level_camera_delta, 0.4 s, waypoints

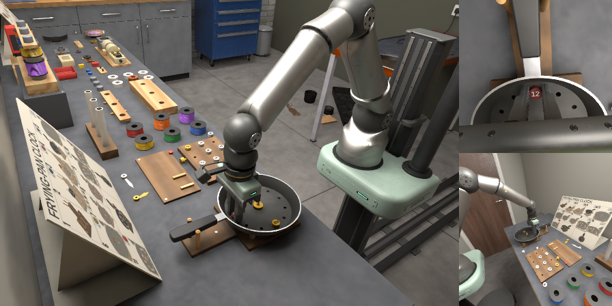R 47 551 540, 1 100 -1, -54 1 84, 17. Camera 600, 3 57 82, 100 -6 0

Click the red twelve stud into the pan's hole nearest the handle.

R500501500501500500515
